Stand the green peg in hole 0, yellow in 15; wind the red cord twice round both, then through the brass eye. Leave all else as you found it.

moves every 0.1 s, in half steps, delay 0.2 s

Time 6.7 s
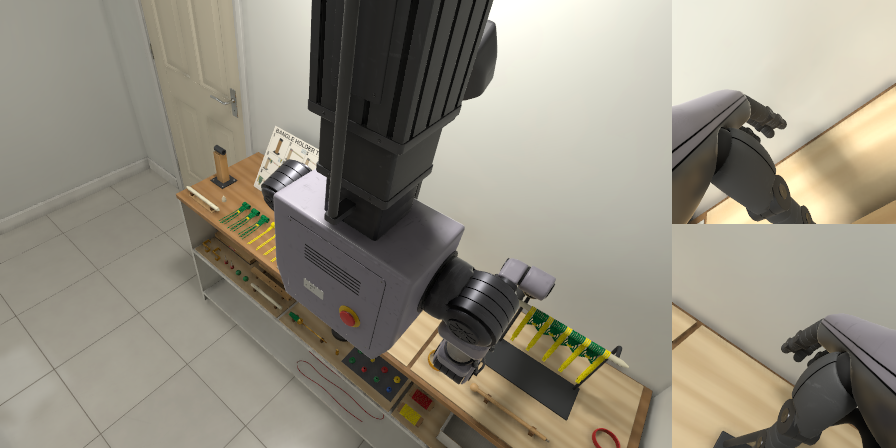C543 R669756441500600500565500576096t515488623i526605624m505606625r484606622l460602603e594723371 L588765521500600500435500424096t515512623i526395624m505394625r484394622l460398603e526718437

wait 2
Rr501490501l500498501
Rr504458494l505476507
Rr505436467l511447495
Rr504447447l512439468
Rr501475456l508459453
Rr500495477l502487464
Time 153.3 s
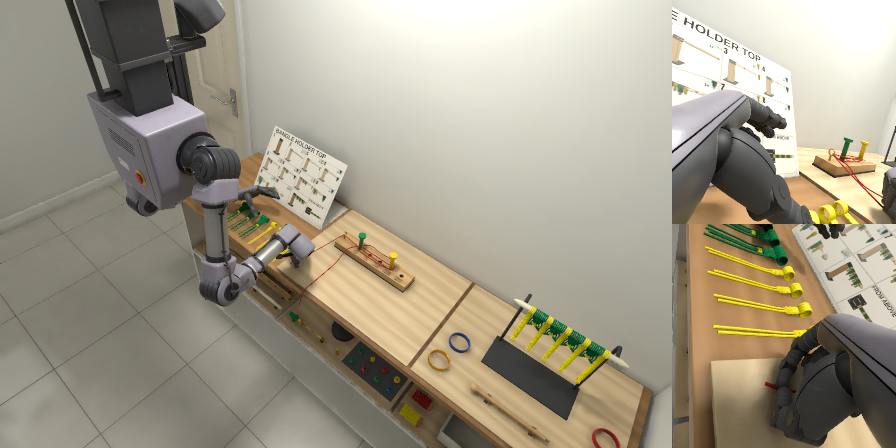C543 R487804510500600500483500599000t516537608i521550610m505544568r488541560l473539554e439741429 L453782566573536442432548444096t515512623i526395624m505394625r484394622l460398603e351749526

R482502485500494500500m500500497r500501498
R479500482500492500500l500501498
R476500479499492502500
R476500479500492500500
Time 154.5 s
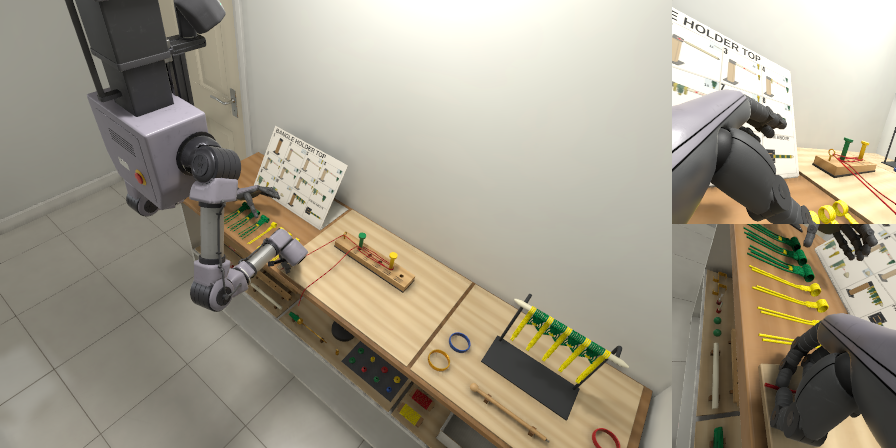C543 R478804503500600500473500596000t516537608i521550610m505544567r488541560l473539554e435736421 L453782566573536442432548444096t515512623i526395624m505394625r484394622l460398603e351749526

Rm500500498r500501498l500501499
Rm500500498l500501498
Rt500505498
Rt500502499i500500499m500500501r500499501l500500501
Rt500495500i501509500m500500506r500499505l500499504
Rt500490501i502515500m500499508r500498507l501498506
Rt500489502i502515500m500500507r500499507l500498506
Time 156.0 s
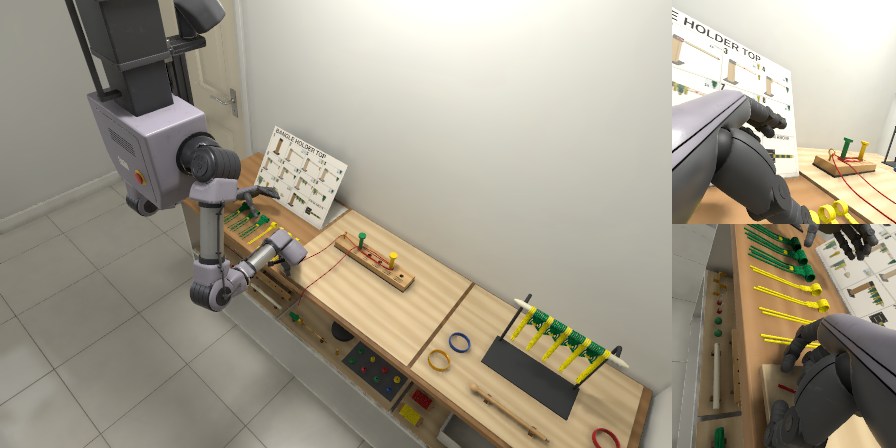C543 R478804503500600500473500596015t516526608i523568609m505544574r489540565l473537559e435736421 L453782566573536442432548444096t515512623i526395624m505394625r484394622l460398603e351749526

Rm500500497r500500497l500500497
Rm500500497
R500498500t500501500i500499500m500500497r500500497l500500498
R500494500i500498500m500500497r500500497l500501498
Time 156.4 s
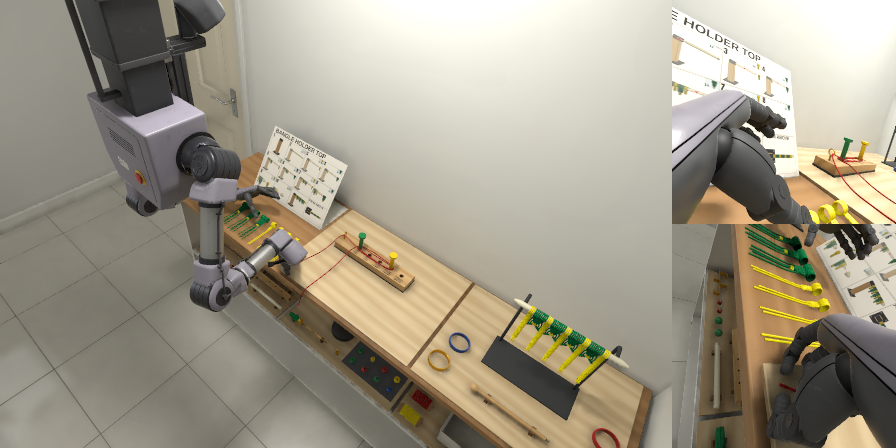C543 R478805502500600500473500596008t516531607i523565608m505544569r489540561l473537556e435736421 L453782566573536442432548444096t515512623i526395624m505394625r484394622l460398603e351749526

R500484500i500499500r500500498
R501472498t500497501i500501501m500500502r500500502l500500501
R503456497500502500500t499494501i500504501m500500506r500499506l500499505
R508442494499504502500t500489503i501508502m500500506
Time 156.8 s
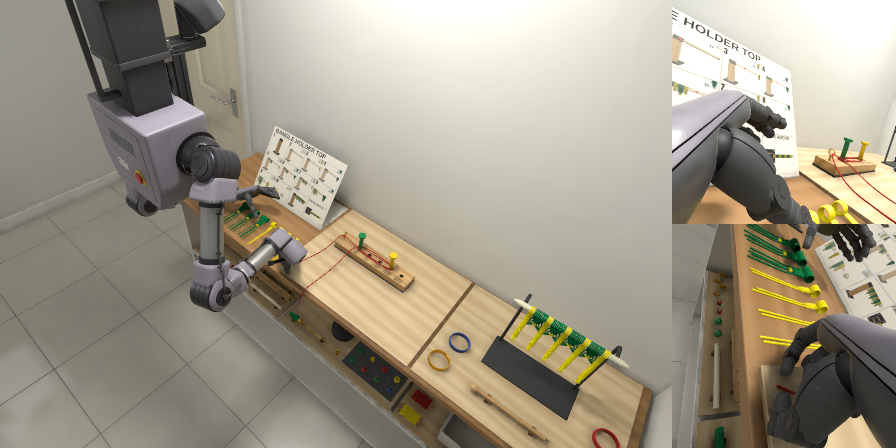C543 R478801502500600500473500596007t516531607i522564608m505544567r489540559l473538554e436735420 L453782566573536442432548444096t515512623i526395624m505394625r484394622l460398603e351749526

R517428489500508500500t500496501i500503501m500500505r500500505l500500504
R527418484500514500500t500495500i500504500
R531416479500518500500
R533424478500520500500t500494500i501505500
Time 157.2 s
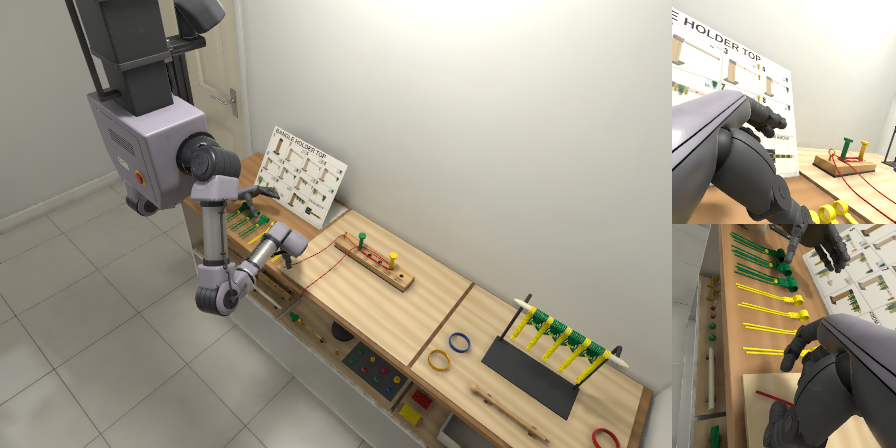C543 R481787500500600500479501598018t516524609i523569610m505543574r489540566l473537559e447727409 L453782566573536442432548445096t515512623i526395624m505394625r484394622l460398603e351749526

R530440481500518500500t500498500i500502500
R522460486500512500500t500496500i500504500
R510478495502506501500t500494503i501506503
R503492499t500491506i501508506
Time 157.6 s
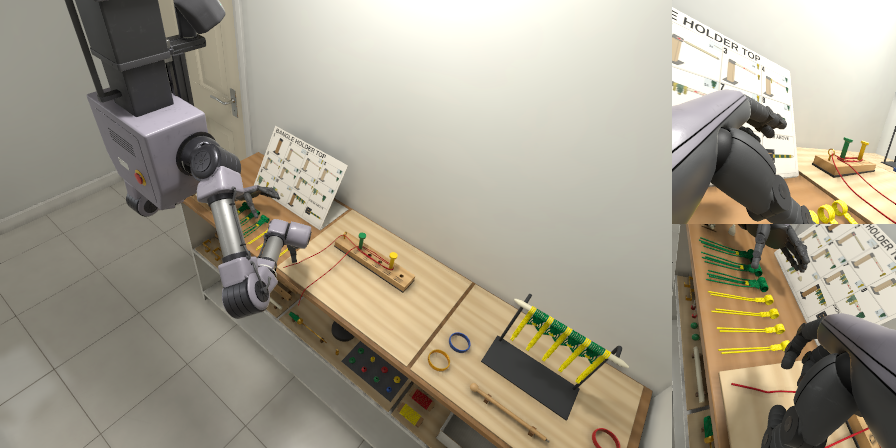C543 R487774496500600499490501600024t516519608i523573609m505543574r489540566l473537560e470703398 L453782566573536442432548444096t515512623i526395624m505394625r484394622l460398603e351749526

Rt500493506i500506506
R500500500i500505505
Rt500498502
hold
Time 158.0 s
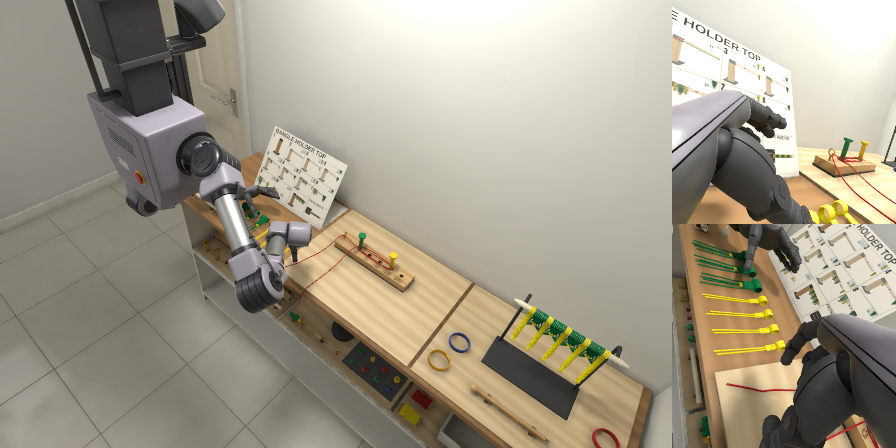C543 R487773496500600500491500600037t515511615i524582616m505543574r489540566l473537560e474699397 L453782566573536442432548444096t515512623i526395624m505394625r484394622l460398603e351749526

hold
hold
hold
hold
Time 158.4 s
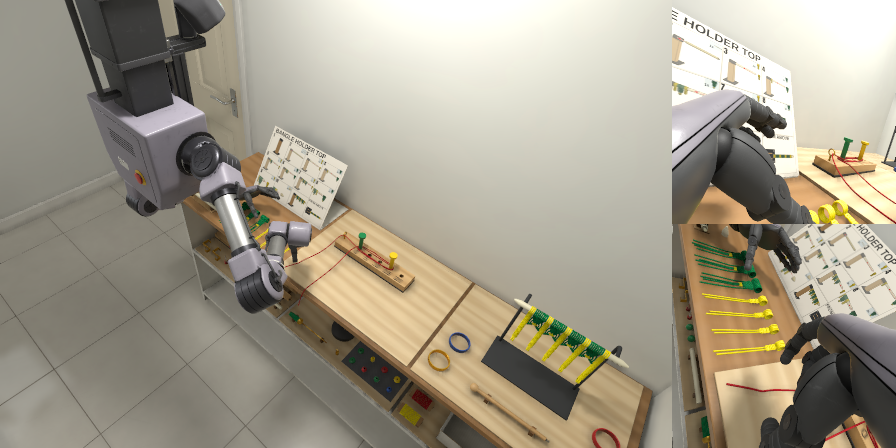C543 R487773496500600500491500600039t515510616i524583617m505543574r489540566l473537560e474699397 L453782566573536442432548444096t515512623i526395624m505394625r484394622l460398603e351749526

hold
hold
hold
hold
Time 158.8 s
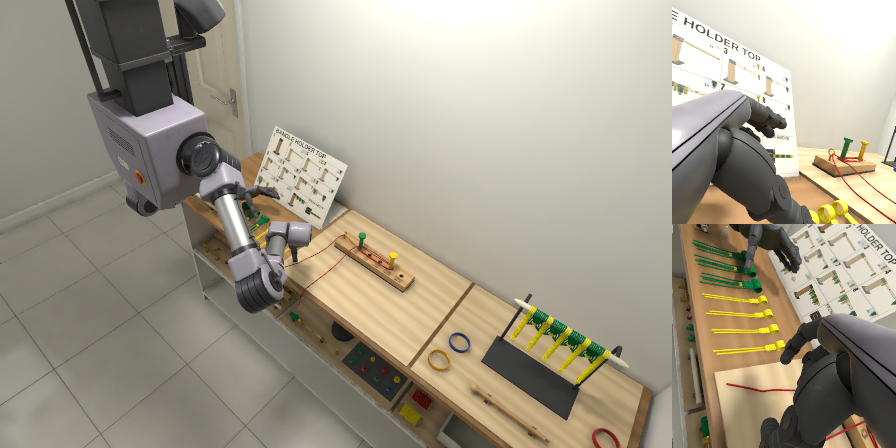C543 R487773496500600500491500600039t515510616i524583617m505543574r489540566l473537560e474699397 L453782566573536442432548444096t515512623i526395624m505394625r484394622l460398603e351749526

done
